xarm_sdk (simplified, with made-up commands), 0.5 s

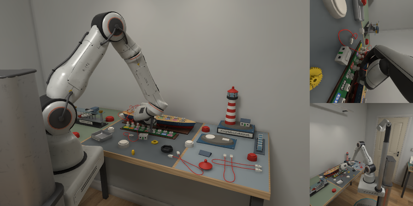R 603 -236 43, 70 -23 -68, 35 94 4, 0, tips 22 54 155, 26 78 158, 9 61 92, -14 58 82, -30 58 74. Base. Camera -574 -410 534, 95 11 -29, 11 -99 -2
arm.set_servo_cartesian([603.5, -236.4, 43.2, 176.6, 47.3, 157.2])
arm.set_gripper_position(0)
arm.move_thumb(21.9, 54.0, 155.1)
arm.move_index(26.4, 78.0, 158.4)
arm.move_middle(9.3, 61.4, 91.8)
arm.move_ring(-13.8, 58.0, 82.3)
arm.move_little(-30.4, 58.3, 74.4)
base.move(0.0, 0.0, 0.0)

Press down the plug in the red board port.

arm.set_servo_cartesian([604.0, -236.6, 33.7, 176.6, 47.3, 157.2])
arm.set_gripper_position(4)
arm.move_thumb(26.9, 73.5, 144.6)
arm.move_index(30.1, 57.0, 145.9)
arm.move_middle(9.3, 63.8, 88.8)
arm.move_ring(-14.8, 60.2, 79.3)
arm.move_little(-30.3, 59.0, 72.3)
base.move(0.0, -0.1, 0.0)
